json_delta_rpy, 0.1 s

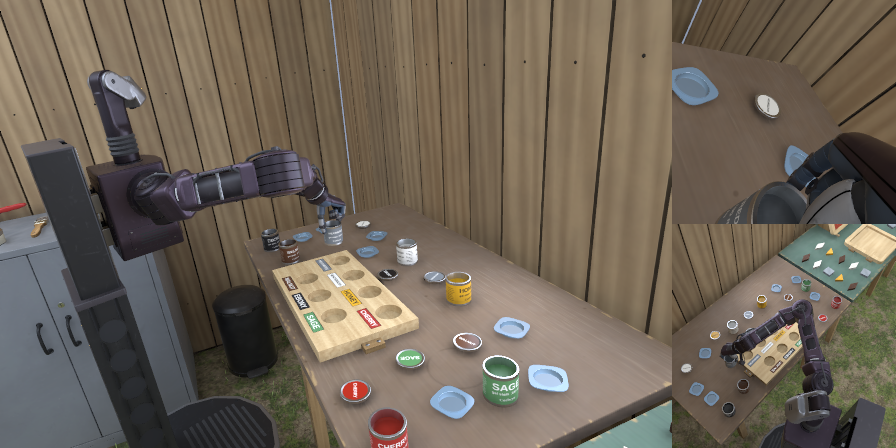R 496 -193 912, 0 0 -100, 98 22 0, 33, tips 13 7 104, 12 69 105, 5 37 55, -8 33 50, -18 33 45. Base. Camera -158 -1181 1374, 52 77 -36, 79 -59 -12

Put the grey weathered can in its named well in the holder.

{"arm": {"position": {"x": -10.7, "y": -17.9, "z": 0.4}, "rotation": {"roll": 0.0, "pitch": -0.1, "yaw": 1.5}, "grip": 0.23}}
